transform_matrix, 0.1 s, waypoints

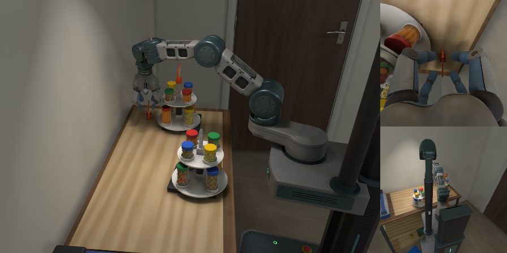R 729 -171 123, 8 -22 -97, 91 -39 16, 53, tips 0 -36 157, 36 0 157, 0 36 158, -36 0 158. Base. Camera 200 1084 806, 22 -83 -51, -96 -26 2
matrix: 0.417 0.905 0.080 0.729 0.894 -0.393 -0.215 -0.171 -0.163 0.161 -0.973 0.123; gripper: 0.053; thumb: 0.000 -0.036 0.157; index: 0.036 0.000 0.157; middle: 0.000 0.036 0.158; ring: -0.036 0.000 0.158
base: 0.000 0.000 0.000

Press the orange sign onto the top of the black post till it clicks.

matrix: 0.429 0.900 0.078 0.730 0.886 -0.403 -0.229 -0.175 -0.174 0.167 -0.970 0.119; gripper: 0.054; thumb: 0.000 -0.037 0.157; index: 0.036 0.000 0.158; middle: 0.000 0.037 0.158; ring: -0.037 0.000 0.158
base: 0.000 0.000 0.001
